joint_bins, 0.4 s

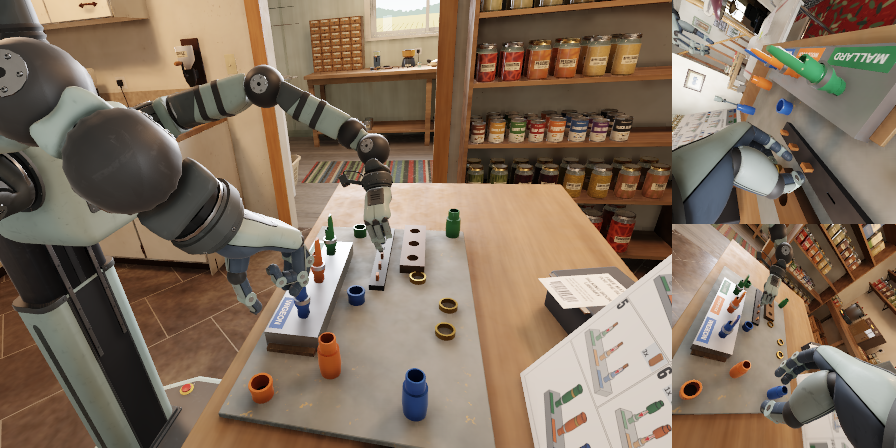R joints 134 46 47 79 43 -43 -95, 563 -271 219, -2 2 -100, 58 81 0, 31, tips 12 18 104, 20 61 105, 5 62 105, -9 34 55. L joints 109 11 12 57 -32 -42 -79, 630 120 58, 21 0 -98, 1 100 0, 9, tips 12 -24 104, 13 -54 106, 5 -37 62, -8 -34 55. Torso joints 727. Base. Camera 717 -565 460, -23 86 -45, 97 22 -8

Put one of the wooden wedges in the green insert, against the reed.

128 128 128 128 128 128 128 99 128 128 128 128 128 128 128 128 128 128 128 128 120 127 127 125 128 132 125 27 128 128 128 128 128 128 128 128 128 128 128 128 128 128 128 128
